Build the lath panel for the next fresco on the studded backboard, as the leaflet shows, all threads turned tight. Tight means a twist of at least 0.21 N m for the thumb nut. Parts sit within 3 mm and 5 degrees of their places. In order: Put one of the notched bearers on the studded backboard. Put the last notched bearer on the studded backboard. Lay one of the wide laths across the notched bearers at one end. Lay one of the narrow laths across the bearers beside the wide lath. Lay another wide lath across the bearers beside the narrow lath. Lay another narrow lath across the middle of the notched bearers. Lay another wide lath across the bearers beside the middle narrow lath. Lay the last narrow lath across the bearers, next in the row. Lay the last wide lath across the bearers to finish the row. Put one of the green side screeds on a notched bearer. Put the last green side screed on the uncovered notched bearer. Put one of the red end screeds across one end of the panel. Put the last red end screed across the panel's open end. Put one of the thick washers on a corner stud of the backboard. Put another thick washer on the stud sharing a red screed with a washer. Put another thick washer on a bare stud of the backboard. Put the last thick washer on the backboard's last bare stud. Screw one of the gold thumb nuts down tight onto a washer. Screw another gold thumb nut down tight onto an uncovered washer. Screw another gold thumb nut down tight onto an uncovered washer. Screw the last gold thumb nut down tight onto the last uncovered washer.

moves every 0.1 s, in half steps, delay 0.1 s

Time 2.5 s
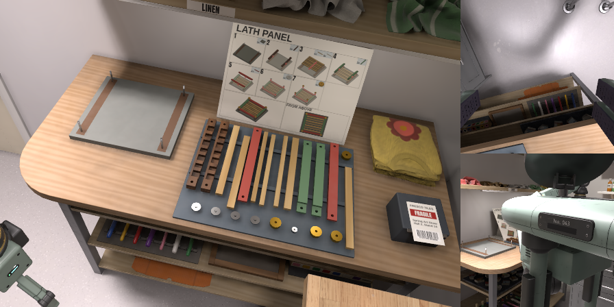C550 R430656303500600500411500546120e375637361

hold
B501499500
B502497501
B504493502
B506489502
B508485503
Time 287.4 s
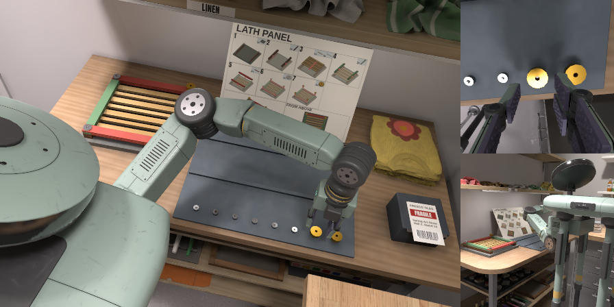C550 R575702362500600500595500470039e497655405

R500542504
R501530502
R500514500
hold
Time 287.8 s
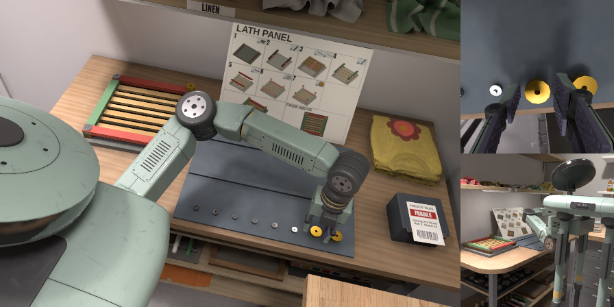C550 R575710362500600500595500470039e497658407

hold
hold
R500500500500500500479
hold
hold
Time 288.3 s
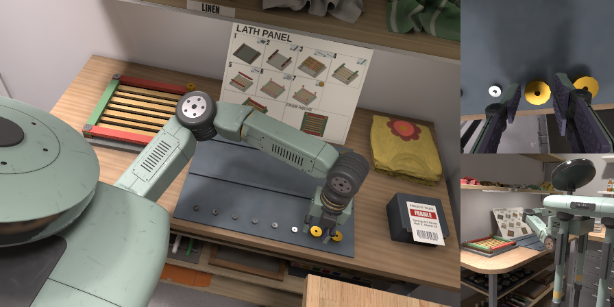C550 R575710362500600500595500470033e497659407

hold
hold
hold
hold
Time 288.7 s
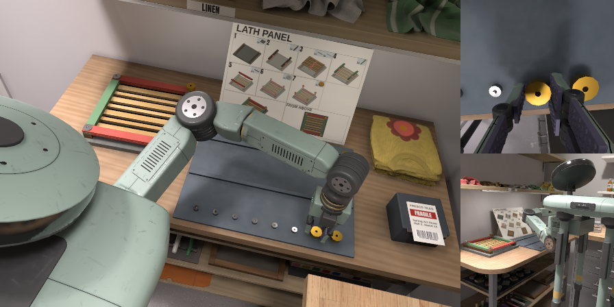C550 R575710362500600500595500470028e497659407

hold
R500484500
R500468500
R495448504500496500500
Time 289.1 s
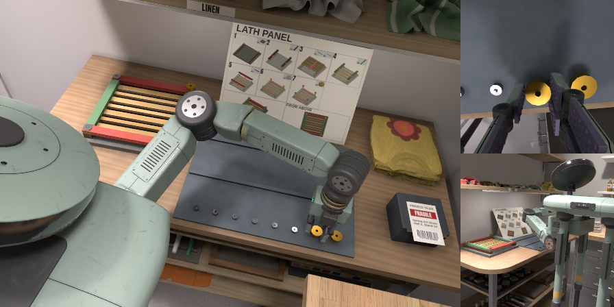C550 R575707362500600500595500470028e496657406

R487438512500488500500
R469436530500480500500
R447448550501472502500
R430468566500466500500e421484534
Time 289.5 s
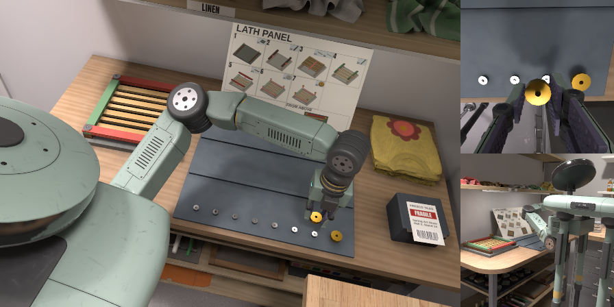C550 R569694368500600500599500484028e489650408

R418486575500462500500e406494540
R416498575499462503500
R415500578499460503500
R417500577499458503500
